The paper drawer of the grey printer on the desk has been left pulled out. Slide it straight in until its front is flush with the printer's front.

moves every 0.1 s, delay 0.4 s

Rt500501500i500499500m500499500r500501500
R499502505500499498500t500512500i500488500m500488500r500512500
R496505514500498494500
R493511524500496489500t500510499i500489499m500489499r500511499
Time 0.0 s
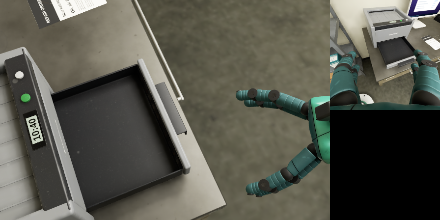C566 R532635297415552501497493600126t518426647i518574647m482574647r482426647e594537259

R491516531500495486500t500507499i500490499m500490499r500510499
R491522537500494484500t500506500i500489500m500489500r500511500
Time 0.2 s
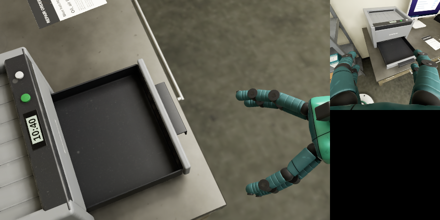C566 R532635297415552501497493600126t518427647i518573647m482573647r482427647e594537259

R492527542500493483500t500506500i500488500m500488500r500512500
R492533544500493482500t500506500i500488500m500488500r500512500
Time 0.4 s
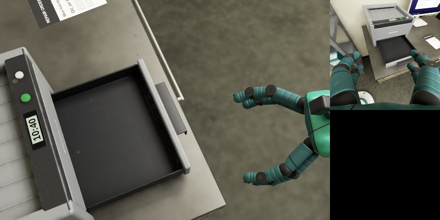C566 R532636300417556500495493600109t518437647i518562647m482562647r482438647e593537260

R492536543501493483500t500507500i500488500m500488500r500512500
R492538541501493485500t500508500i500488500m500488500r500512500
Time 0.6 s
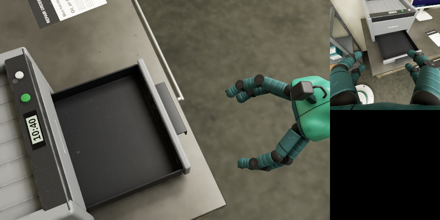C566 R530640306423564497491494599100t518441646i518557646m482557646r482443646e591539263

R493540539501493487500t500509500i500489500m500489500r500511500
R493544537501494489500t500509500i500495500m500495500r500505500
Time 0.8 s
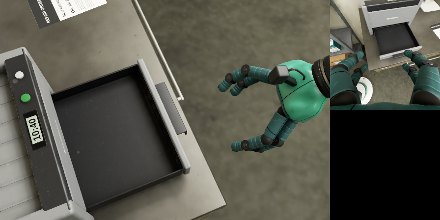C566 R529646315432573493485496599089t518445647i518550647m482550647r482450647e588543269

R492546534501494490500t500509500i500496500m500496500r500504500
R490546530501494492500t500507500i500499500m500499500r500501500
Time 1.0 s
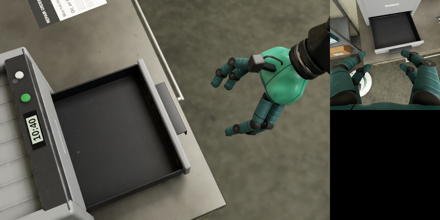C566 R528653323441580490480497598077t518449646i518543647m482543647r482457647e583549276

R489548528502494494500t500509499i500484497m500484497r500516497
R488547524502495496500t500505500i500498500m500498500r500502500
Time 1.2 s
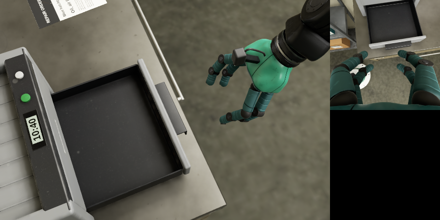C566 R527661330448585487475499597065t518455646i518536647m482536647r482464647e579556284

R487544519502496497500t500510499i500487498m500487498r500513498
R487536512502497498500t500501500i500506501m500506501r500494501
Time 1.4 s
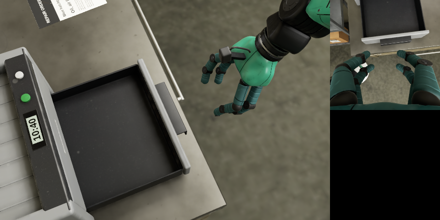C566 R525670337454588485471501596059t518461646i518535647m482535647r482465647e575564291

R489530507
R492518504501499500500t500496501i500508501m500508501
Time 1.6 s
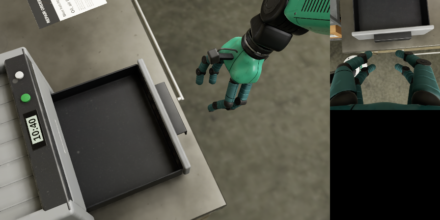C566 R523680342458589484467501594047t518465646i518528646m482528646r482472646e572573297

Rt500498501
R499501500
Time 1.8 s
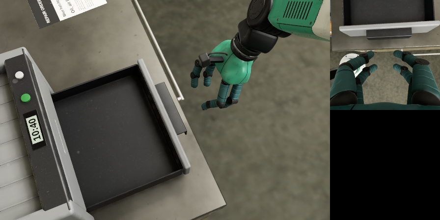C566 R521688345461590484464501593040t518470646i518525645m482525645r482475645e569582301

hold
R500500500
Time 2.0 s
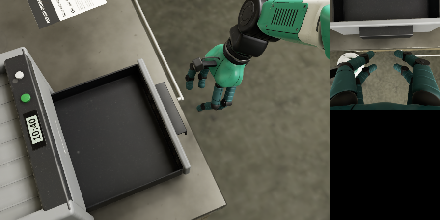C566 R519694347461591484463501593046t518468646i518530646m482530646r482470646e567588303

R498501500
R493506498
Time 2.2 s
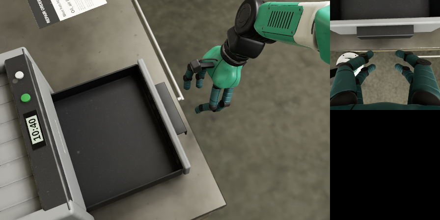C566 R518694347461591484463500593050t518467647i518533646m482533646r482468646e566590303

R488511496
R484513495500500501500
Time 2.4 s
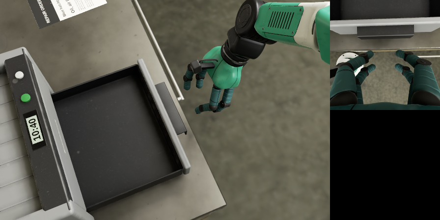C566 R518694347461591484463500593050t518467647i518533646m482533646r482468646e566590303

R485510495
R487506495
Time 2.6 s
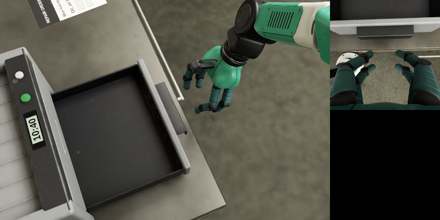C566 R518695347461591484463500593050t518467647i518533646m482533646r482468646e566590303

R488502496
R486501495
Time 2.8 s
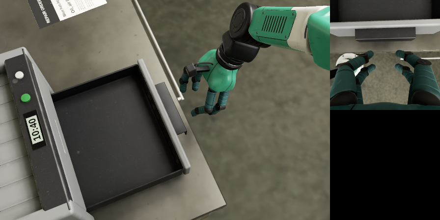C566 R515697346461591484463500593050t518467647i518533646m482533646r482468646e564591303

R483501493
R476500490
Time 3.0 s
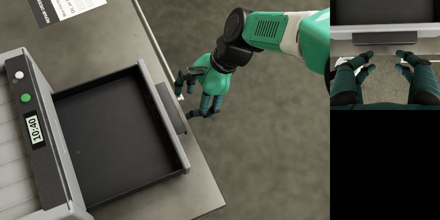C566 R512699345460590484463500593050t518467647i518533646m482533646r482468646e562593303

R470500487500500501500
R465501485
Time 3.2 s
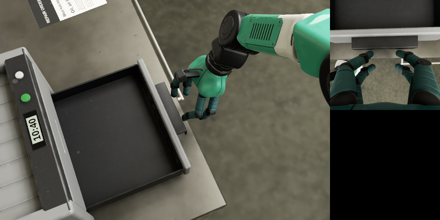C566 R510699344460590484463500593050t518467647i518533646m482533646r482468646e561594303

R462501484499500501500
R460501484
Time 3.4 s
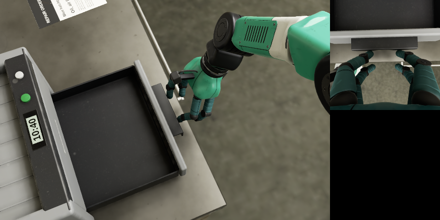C566 R507699343460590484463500593050t518467647i518533646m482533646r482468646e559594302

R461500484499500501500
R461500484
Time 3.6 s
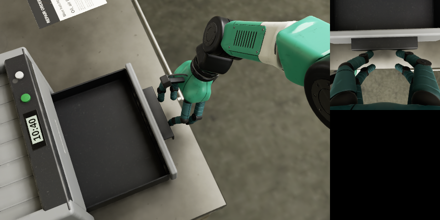C566 R501699340460590484463500593050t518467647i518533646m482533646r482468646e556595301

R461500484500500502500t500500499
R460500483
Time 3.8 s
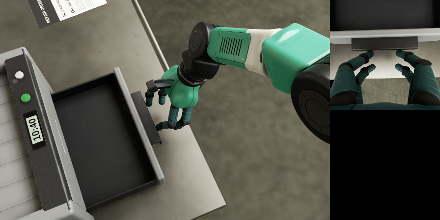C566 R493699337459590483463500593050t518467647i518533646m482533646r482468646e552596299

R461500484i500501501
R461500484500499501500
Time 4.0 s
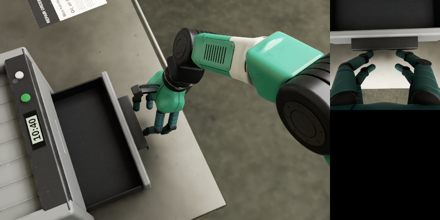C566 R486699334459590483463501593050t518467647i518533646m482533646r482468646e548598297

R462501484
R466501486t500500501
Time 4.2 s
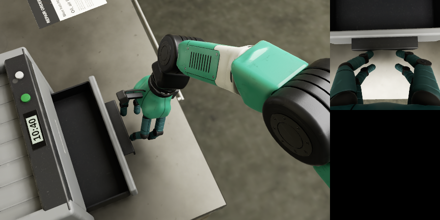C566 R478700331458589483463500593050t518467646i518533646m482533646r482468646e544600294

R472501489500500501500
R479500492
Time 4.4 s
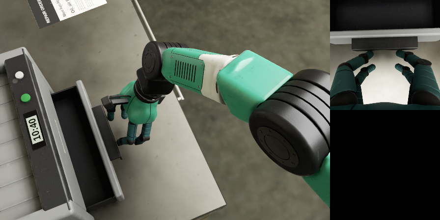C566 R471699328458589483463500593050t518467646i518533647m482533646r482468646e540602292

R484500493
R488500495
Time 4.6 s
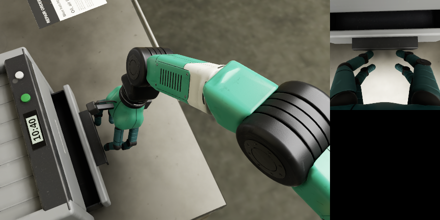C566 R463700325458589483462500593051t518467646i518533647m482533646r482468646e536605290

R492500497
R496500499
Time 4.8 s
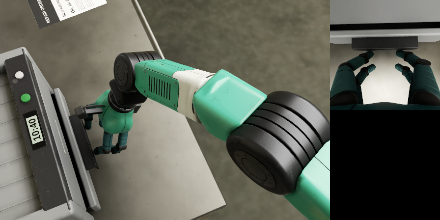C566 R458700323457589483462500593050t518467647i518533647m482533646r482468646e534608288

hold
R497500498i500501499
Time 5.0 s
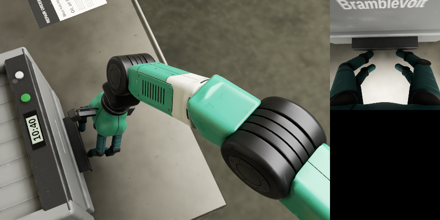C566 R455700322457589483462500593051t518467647i518533647m482533646r482468646e532610287

Ri500501500
Rt500499500i500502500m500501500r500498500
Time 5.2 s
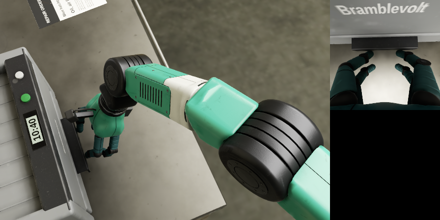C566 R455700322457589483463500593050t518467647i518533647m482533646r482468646e531611286

R503499501t500486499i500515500m500513500r500487500
R512497505t501470498i500531499m500525500r500475500
R525491511500500499500t500460498i500545496m500534500r500466500
R535484515501500498500t500472500i500531499m500530500r500470500
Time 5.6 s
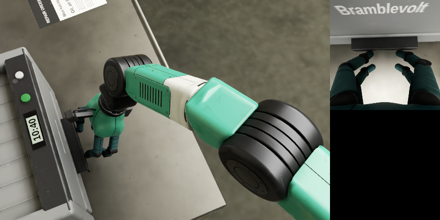C566 R455700322457589483463500593050t518467647i518533646m482533646r482468646e531611286

R537474515501500497500i500514500m500519499r500481499
R533468513501500497500
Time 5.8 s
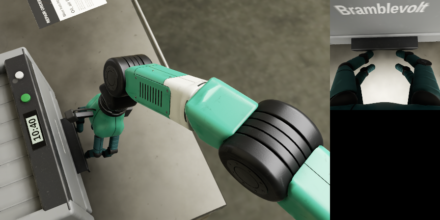C566 R455700322457589483463500593055t518464647i518535646m482535647r482465646e531611286

R526466510501500497500
R520470508t500501500
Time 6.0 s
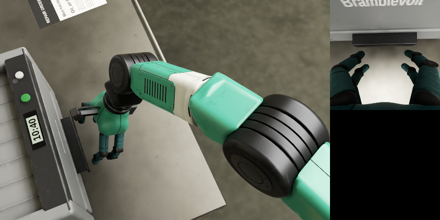C566 R459699324457589483463500593106t519439646i518560647m482555647r482445647e533608287

R512479504i500499500
R505491502
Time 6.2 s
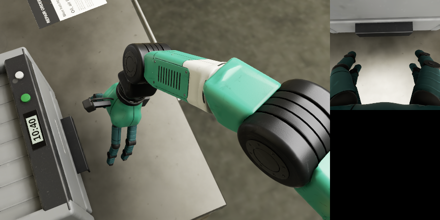C566 R468692327459590484463500593126t518425646i518576646m482573647r482427647e539597289

hold
hold
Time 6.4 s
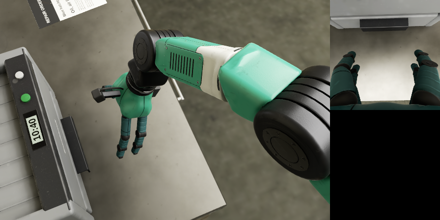C566 R473686329460590485463499593126t518425646i518575646m482574647r482426646e542592289

R500500500
hold
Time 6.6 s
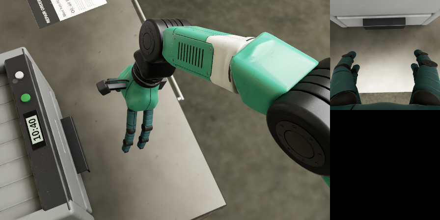C566 R475682330461591485463499593126t518426646i518574647m482574647r482426646e543590289

hold
hold
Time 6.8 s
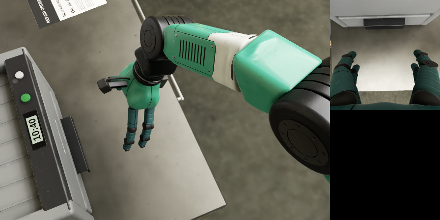C566 R475682330461591485463500593126t518426646i518574646m482574647r482426646e543590289

hold
hold
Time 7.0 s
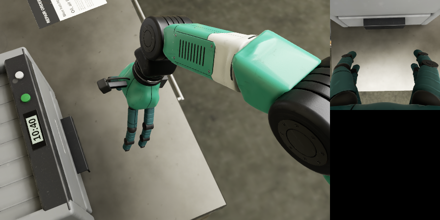C566 R475682330461591484463500593126t518426646i518574646m482574647r482426646e543590289

hold
hold
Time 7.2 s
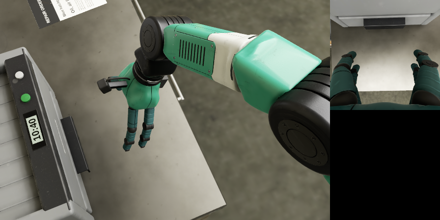C566 R475682330461591484463500593126t518426646i518574646m482574647r482426646e543590289

hold
hold
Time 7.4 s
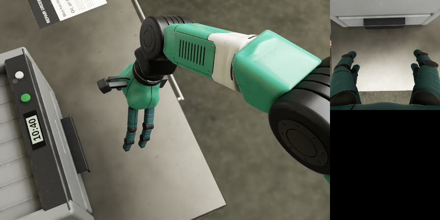C566 R475682330461591484463500593126t518426646i518574646m482574647r482426646e543590289

hold
hold
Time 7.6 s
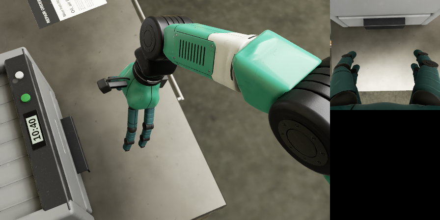C566 R475682330461591485463500593126t518426646i518574646m482574647r482426646e543590289

done
